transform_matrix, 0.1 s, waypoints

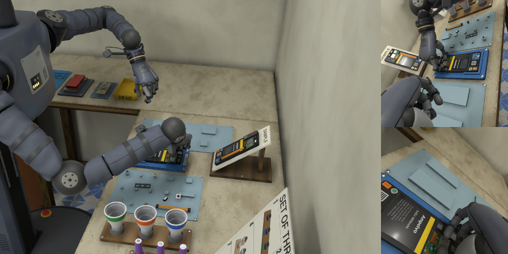R 549 9 816, 1 5 -100, 0 100 5, 7, tips 17 31 107, 18 62 108, 7 45 62, -10 42 56, -22 42 51. L 404 187 922, 0 0 -100, -67 74 0, 23, tips 16 -20 107, 17 -73 108, 6 -43 74, -10 -40 66, -22 -39 59. Base. Camera 714 -1049 1644, -9 83 -55, 99 13 3
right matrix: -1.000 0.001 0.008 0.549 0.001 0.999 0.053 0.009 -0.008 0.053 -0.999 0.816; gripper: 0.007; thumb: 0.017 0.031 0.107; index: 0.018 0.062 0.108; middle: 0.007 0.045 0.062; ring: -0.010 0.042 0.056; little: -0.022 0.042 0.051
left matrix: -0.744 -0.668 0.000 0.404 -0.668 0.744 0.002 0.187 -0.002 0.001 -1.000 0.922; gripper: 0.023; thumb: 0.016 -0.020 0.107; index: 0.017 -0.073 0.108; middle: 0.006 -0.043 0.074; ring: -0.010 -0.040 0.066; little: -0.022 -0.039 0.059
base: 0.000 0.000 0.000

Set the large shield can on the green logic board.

right matrix: -1.000 0.001 0.009 0.549 0.001 0.999 0.053 0.009 -0.009 0.053 -0.999 0.816; gripper: 0.009; thumb: 0.017 0.029 0.107; index: 0.018 0.063 0.108; middle: 0.007 0.044 0.063
left gripper: 0.022; thumb: 0.016 -0.021 0.107; index: 0.017 -0.073 0.107; little: -0.021 -0.039 0.059
